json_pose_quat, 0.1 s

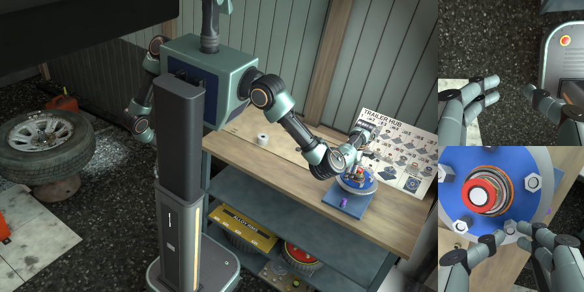R 416 -513 992, -1 1 -100, -90 -43 1, 14, tips 0 -16 145, 12 15 147, -12 15 146. L 104 330 660, -2 12 -99, -8 -99 -12, 30, tips 0 24 145, 12 -23 147, -12 -23 147. Base. Camera -889 -731 2028, 64 45 -62, 61 -79 6
{"right": {"position": [0.416, -0.513, 0.992], "rotation": [0.000, 0.846, -0.533, -0.006], "gripper": 0.014, "thumb": [0.000, -0.016, 0.145], "index": [0.012, 0.015, 0.147], "middle": [-0.012, 0.015, 0.146]}, "left": {"position": [0.104, 0.330, 0.660], "rotation": [0.061, -0.997, 0.041, 0.011], "gripper": 0.030, "thumb": [0.000, 0.024, 0.145], "index": [0.012, -0.023, 0.147], "middle": [-0.012, -0.023, 0.147]}, "base": [0.000, 0.000, 0.000]}

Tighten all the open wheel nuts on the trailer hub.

{"right": {"index": [0.012, 0.015, 0.146]}, "left": {"position": [0.104, 0.330, 0.659], "thumb": [0.000, 0.024, 0.146]}}
